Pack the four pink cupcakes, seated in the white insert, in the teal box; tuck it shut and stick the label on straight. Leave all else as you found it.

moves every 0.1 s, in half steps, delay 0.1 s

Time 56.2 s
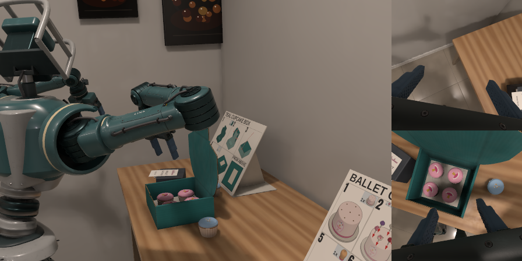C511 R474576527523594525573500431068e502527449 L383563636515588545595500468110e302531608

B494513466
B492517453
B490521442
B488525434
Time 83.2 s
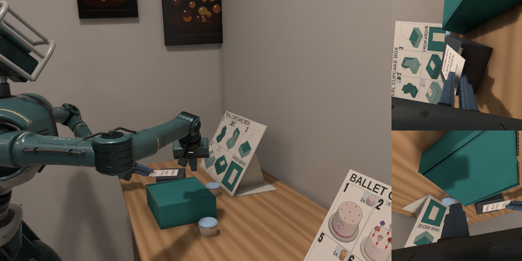C511 R494591539503582557400500504000e454549443 L450616602594534497466594501008e352558648

hold
hold
L500504500501500502500
L500504500501500502497
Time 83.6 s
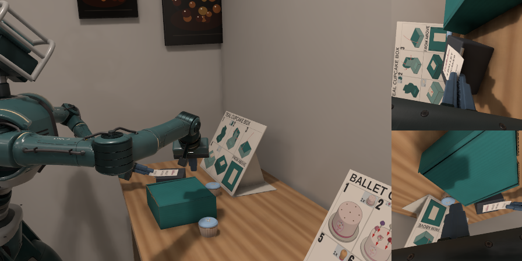C511 R494591539503582557400500504000e454549443 L450615602594533497467594501003e352557648

hold
L496516500
L496512500
L496494500
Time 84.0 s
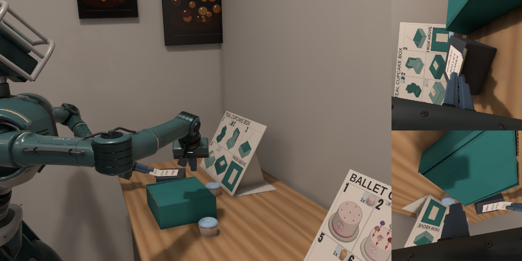C511 R494591539503582557400500504000e454549443 L450614602595531497469595501000e352557648

L496470500
L497440499
L498424496
L509426482501496502500
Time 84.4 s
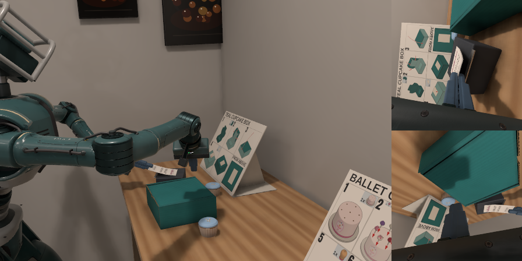C511 R494591539503582557400500504000e454549443 L450607602594534497466594501000e348554648

L519438462499492503500e544482499
L533464431499486503500e605496492
L545486408500482504500e653512473
L548496397498480505500e672522447
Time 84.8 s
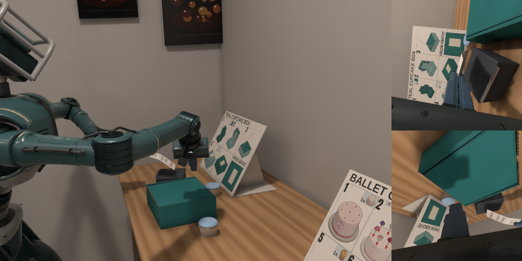C511 R494591539503582557400500504000e454548443 L454594594594535503465594499000e358551648

L549496394500478504500e669522426
L547498395500478504500e656524403
L547496395500480504500e632522392
L546494396500480504500e612520382
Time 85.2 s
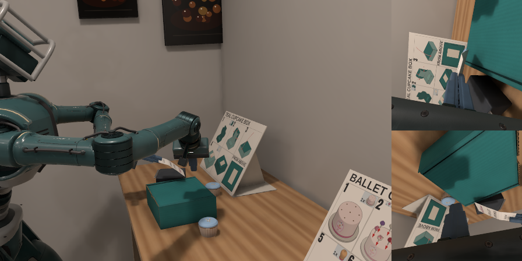C511 R494591539503582557400500504000e454549443 L464594571590539517462592493000e394556632

L540498403497480504500e588520383
L525518424499486503500
L509536449499492503500
L496546473
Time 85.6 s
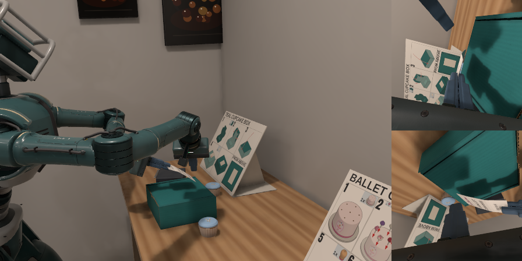C511 R494591539503582557400500504000e454548443 L473595550586542529460591487000e413561608

R500500500 L489550490
L487546495
L489538496
L495522498
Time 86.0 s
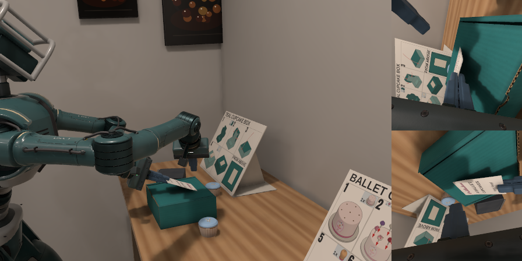C511 R494591539503582557400500504000e454548443 L471605547585543530460591486000e414567603

hold
hold
R493516512 L498502501
R488532526500498500500
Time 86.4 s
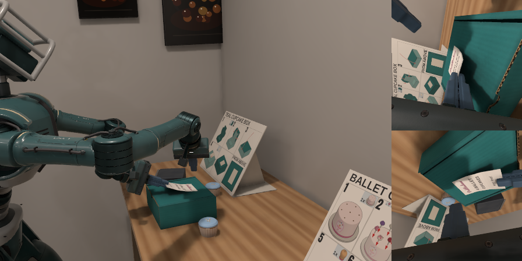C511 R494591539503582557400500504000e454548443 L470608546585542530460591486000e414569603

R481544540
R480552547500498500500
R479554550 L498502501
R481552544500498500500 L498502501500502500500
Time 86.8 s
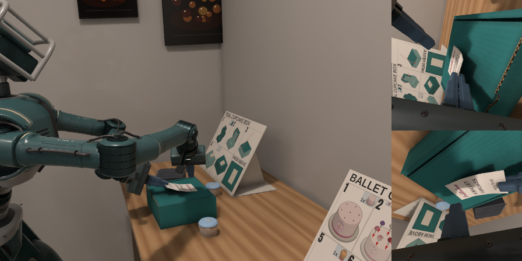C511 R491600547502582557400500503000e455553449 L470608547585543530460590486000e414569603

R485544529
R492536515
R496530506502500499500
R501526502 L500500500502500499516
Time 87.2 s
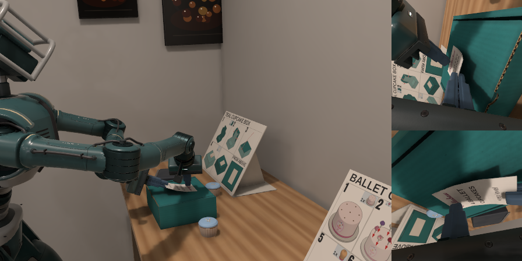C511 R488610554501582557400500502000e455557455 L470608547586543529460590486000e413569603

R500516500
hold
hold
hold
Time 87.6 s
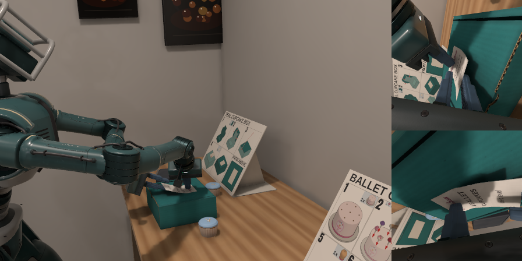C511 R488612554502581558400501502000e454559455 L470608547586542530460591487016e413569603

hold
L498500501
L487494495
L473488491e505494496
